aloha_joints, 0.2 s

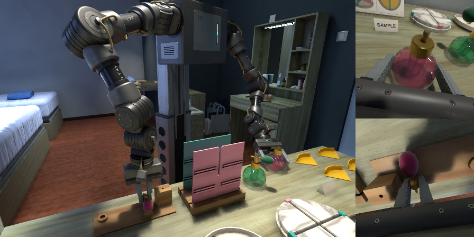R joints 60 69 -120 92 -32 -12 -47, 304 -538 42, 0 0 -100, -40 -92 0, 17. L joints 32 16 -101 64 32 -8 -127, 518 -2 34, 69 -62 -37, -67 -74 0, 83. Torso joints 895. Base. Camera 749 -831 462, -68 68 -29, 71 70 -1
[0.557, 0.274, -1.756, 1.123, 0.565, -0.139, -2.209, 0.76, 1.040, 1.209, -2.096, 1.612, -0.550, -0.216, -0.818, 0.15, 0.895, 0.000, 0.000, 0.000]

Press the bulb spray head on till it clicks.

[0.558, 0.274, -1.755, 1.122, 0.562, -0.136, -2.205, 0.67, 1.087, 1.254, -2.081, 1.678, -0.611, -0.235, -0.812, 0.00, 0.895, 0.000, 0.000, 0.000]
